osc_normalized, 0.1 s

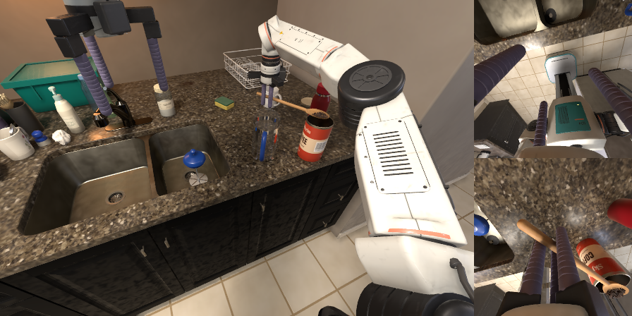R 778 -441 1074, 4 -6 -100, 50 -86 7, 20. L 546 15 1302, 0 0 -100, 0 -100 0, 116. Camera 134 -34 1467, 67 -28 -68, -39 -92 0

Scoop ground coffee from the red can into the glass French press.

[-0.002, 0.001, 0.000, 0.009, 0.004, 0.000, 1.00, -0.002, 0.000, 0.001, 0.000, 0.000, 0.000, -1.00]
